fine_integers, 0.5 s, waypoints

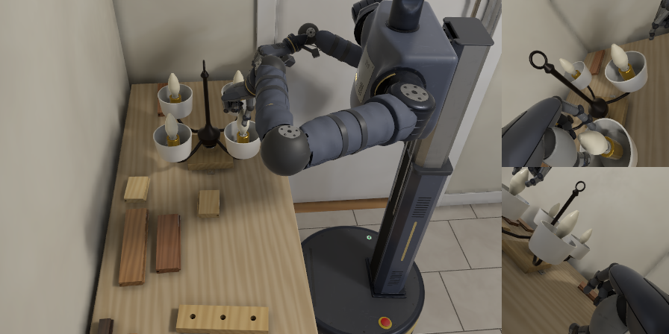R 393 -324 962, 47 24 -85, 76 38 53, 32, tips 15 14 124, 15 79 126, 6 44 74, -10 40 66, -21 39 60. L 437 27 1065, -1 0 -100, -78 62 1, 12, tips 0 -27 124, 29 -64 126, 7 -45 70, -10 -42 61, -21 -41 56. Base. Camera 390 1093 1894, 2 -72 -69, -100 -2 0
39298,-32430,96241,14580,23556,6766,3207,1523,1442,12413,1528,7936,12550,629,4363,7436,-995,4037,6596,-2150,3927,5972,43734,2749,106510,13679,-28244,-97,1244,-13,-2682,12426,2865,-6369,12574,653,-4484,6962,-998,-4235,6142,-2125,-4070,5588,0,0,0

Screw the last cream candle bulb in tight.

39289,-32424,96250,14578,23555,6766,3203,1544,1433,12413,1531,7942,12549,608,4355,7460,-1004,4025,6552,-2110,3962,5958,43704,2709,106517,13668,-28246,-91,0,1545,-3933,12075,1733,-5066,12173,649,-4483,6928,-1003,-4227,6092,-2121,-4077,5557,-14,5,-3
